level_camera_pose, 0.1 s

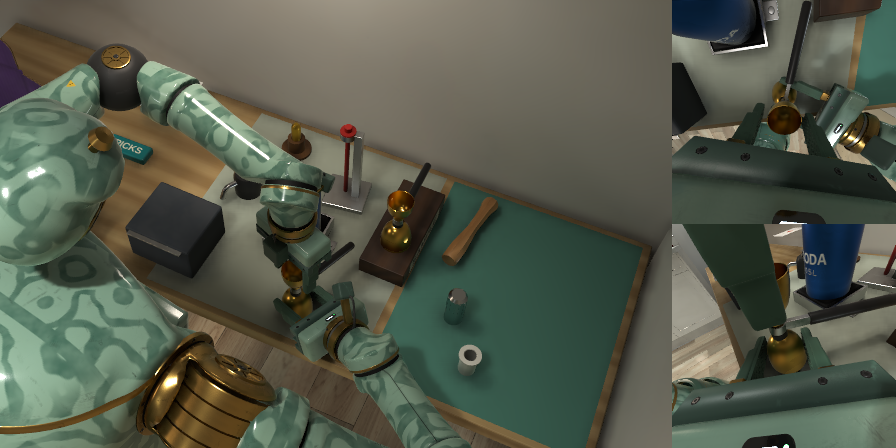R -43 1161 702, -58 35 73, 78 0 62, 47. L -41 1083 699, 0 100 0, 70 0 -71, 54. Base. Camera 1188, 2 81 59, 100 -2 0
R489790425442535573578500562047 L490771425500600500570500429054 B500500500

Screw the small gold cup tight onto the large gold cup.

R489790425442535573578500562037 L490771425500600500595500469054
